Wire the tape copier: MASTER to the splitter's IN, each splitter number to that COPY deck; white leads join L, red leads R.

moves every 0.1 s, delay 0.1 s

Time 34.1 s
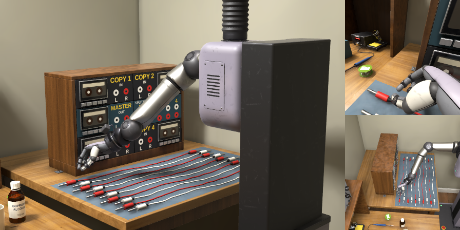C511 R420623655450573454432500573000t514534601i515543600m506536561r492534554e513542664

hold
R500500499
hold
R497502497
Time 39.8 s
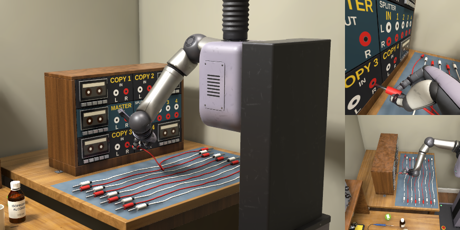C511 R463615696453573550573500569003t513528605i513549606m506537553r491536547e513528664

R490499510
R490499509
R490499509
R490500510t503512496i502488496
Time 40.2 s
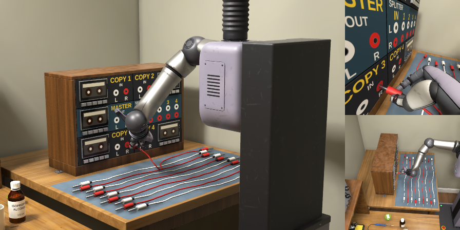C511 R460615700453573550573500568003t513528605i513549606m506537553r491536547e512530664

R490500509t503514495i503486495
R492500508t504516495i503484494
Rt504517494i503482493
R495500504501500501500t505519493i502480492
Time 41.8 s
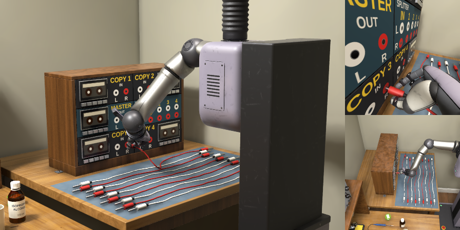C511 R458616701453573550573500568008t511524604i517554606m506537553r491536547e512531664

R508499489t501501500i497500500m500500505r500499505
Rm499500505r500499504
R503499496t501500500i499499500r500499503
Rr500500502
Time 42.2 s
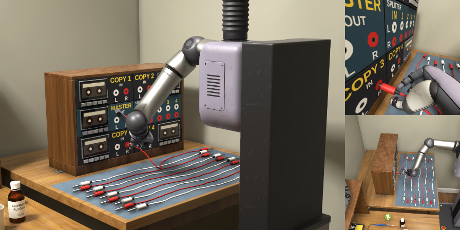C511 R460615698453573550573500568009t512524604i513555606m506537560r492534553e512530664

Rm500500501
hold
Rt500504500i500495500
Rt500505500i500494500
Ri501494500
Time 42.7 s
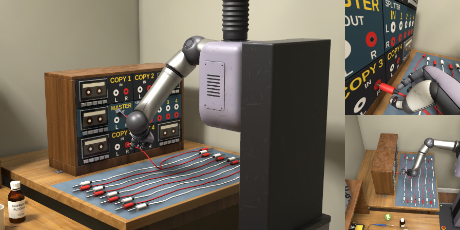C511 R461615698453573550573500568008t513525604i513554606m505537562r492534555e512530664

Rt500504500i501494500
Rt500504500i501494500
Rt500504500i500499499
Rt500501500i500496499
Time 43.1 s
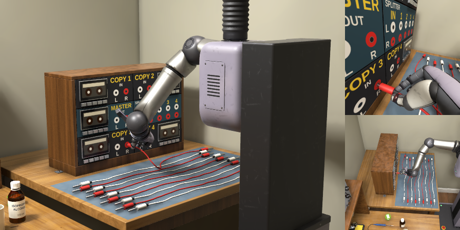C511 R461615698453573550573500568000t513530605i514548606m505537562r492534555e512530664

Rt501507497i502489496m500500499r500500499
Rt501515494i503483493m500500497r500500497
Rt502521492i504478490
R498499499m500500497r500500498
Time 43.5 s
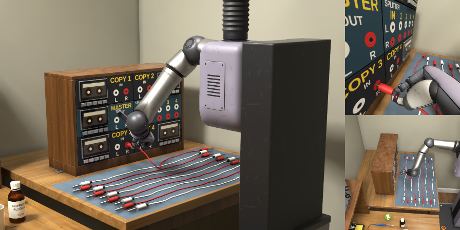C511 R461616698453573550573500568000t513530605i515544606m505537561r492534554e513530664

R495499502m500500497r500500498
R492499506r500500498
R489499509m500500497r500500498
R487499511
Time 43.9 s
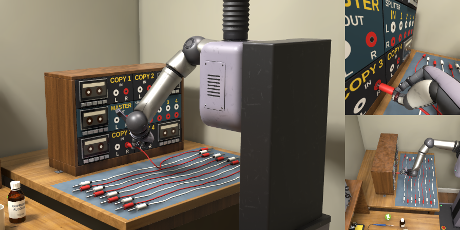C511 R461616698453573550573500568000t512531604i514545606m505537557r492534551e512530664

R488500510m500500498r500501498
Rm500500498
hold
Rm500501498r500501498
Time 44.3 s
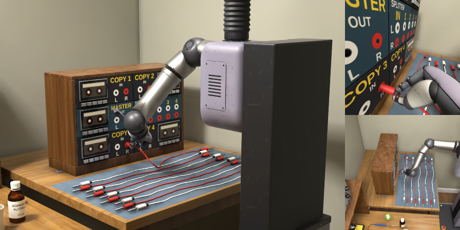C511 R459615700454573550574500568000t510532604i514546606m505537554r492535549e512531663

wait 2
R496500502t504516494i504481492m500500501
R499500499t503506498i501493497m500499504r500499503
R500500498t502493500i499507499m500500506r500499504
R501499497t502489500i499511499m500499508r500498506
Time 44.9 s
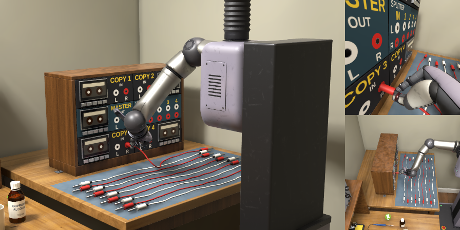C511 R459615700453573550573500568000t511532604i513546606m505537554r492536548e512531664

R506492492t501488500i499512499r500499506
R511485486500498500500t501493500
R511480476500491501500t500498500i500503500
R506480468500481501500
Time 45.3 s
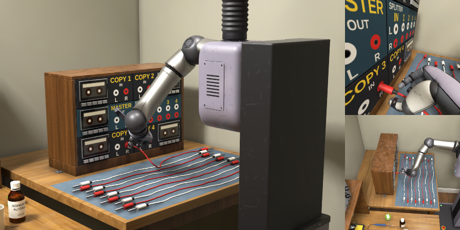C511 R460614698453573550573501568014t513521604i513558605m505536562r492534555e513528664

R496487465500472502500i500499500
R487495466500466502500e509484503
R481502468500463503500
R478505469500461503500
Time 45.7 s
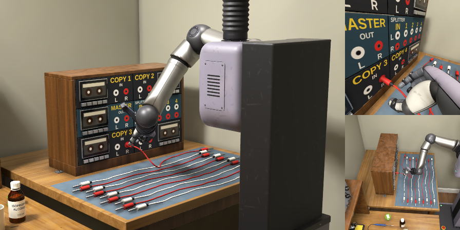C511 R460609688441572537554501584014t513521604i513558605m505536562r492534555e516520665

R477506469500461503500
R476506469500460503500
R476506470500460503500
R476506470500460503500
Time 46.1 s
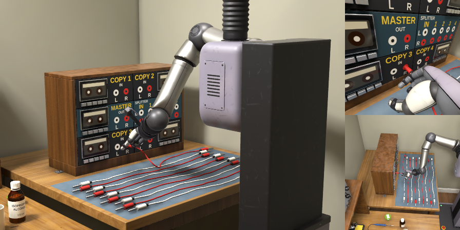C511 R452611678428569508514502599014t513521604i513558605m505536562r492534555e517520666

R476506471500460503500
R475506470500460503500
R474506470500461503500
R474507469500461503500
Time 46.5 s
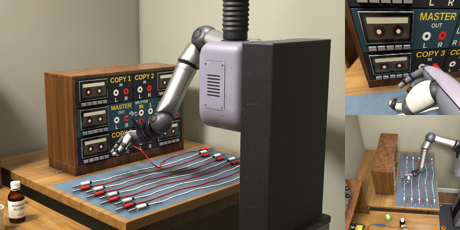C511 R444613668429567477471502596014t513521604i513558605m505536562r492534555e520522668

R473513470501463503500
R474521471501466503500
R480527478501477502500
R487528486
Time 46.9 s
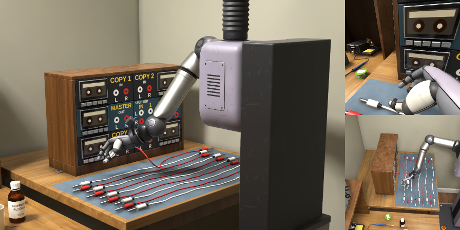C511 R436617657443565450434501575014t513521604i513558605m505536562r492534555e522532671

R493520493
R497511496500499500500
hold
R499500499
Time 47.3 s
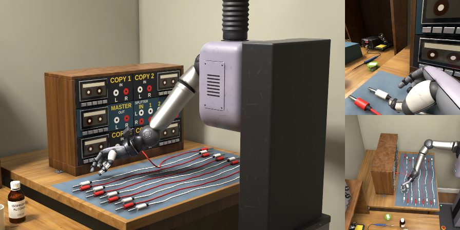C511 R433624653448565444427500568014t513521604i513558605m505536562r492534555e522542671

hold
hold
R493502492504502497500
R487505486507504494500
R483509483508504493500
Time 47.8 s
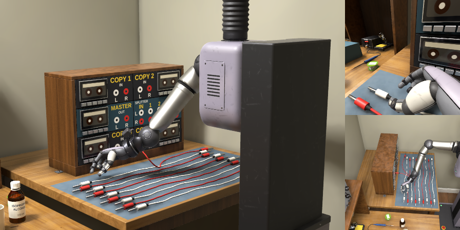C511 R432625653448565445427500568014t513521604i513558605m505536562r492534555e521542670

R484512485507504494500
R487514488
R491514491
R495510494
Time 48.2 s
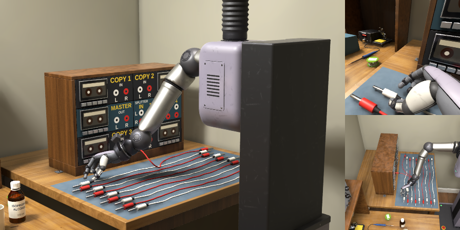C511 R427628648451572452430500571014t513521604i513558605m505536562r492534555e510539662

R497505496
hold
hold
hold
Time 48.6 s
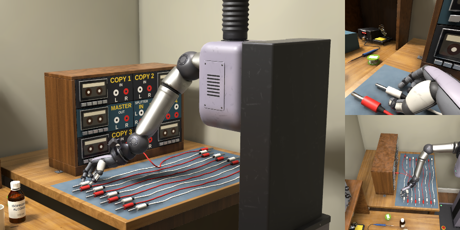C511 R426631647451573452430500571014t513521604i513558605m505536562r492534555e508541660

Rt500503500i500497500
Rt500504500i500496500
Ri500496500
Rt500504500i500496500
Ri500496500
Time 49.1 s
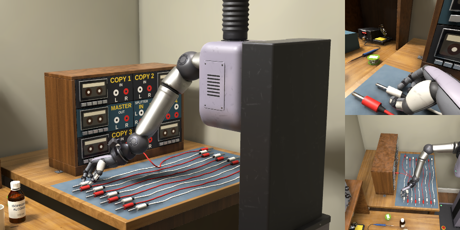C511 R426631647451573452430500571009t513524604i513555605m505536562r492534555e508541660

Rt499503500i500496500
Rt499504500i500495500
Ri501495500
Rt500503499i501497499
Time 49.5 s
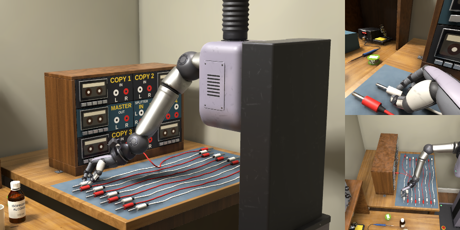C511 R426631647451573452430500571004t513527605i513551606m505536562r492534555e508541660

Rt501510497i502490496m500500498r500500498
Rt501513496i502488495m500500497
Rt501508498i501493498r500500497
R500498499m500500497
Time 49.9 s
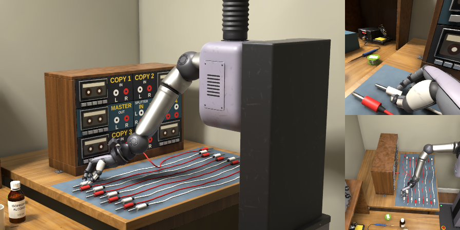C511 R426631647451573452430500571003t513527604i514549605m505537560r492534554e508541660

R501488500r500500498
R503474502500501500500m500500497r500500498
R507459506501507500500
R513451509502515500500m500500497r500500498
